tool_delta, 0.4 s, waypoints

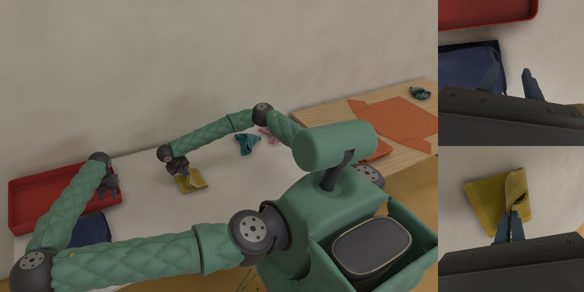R -77 1109 1068, 47 85 23, 76 -52 38, 5. L -401 1029 821, 0 100 0, 99 0 15, 43. Base. Camera 1990, 6 65 76, 100 -9 0

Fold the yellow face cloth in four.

R499457519485500500495 L499499501 B500500500
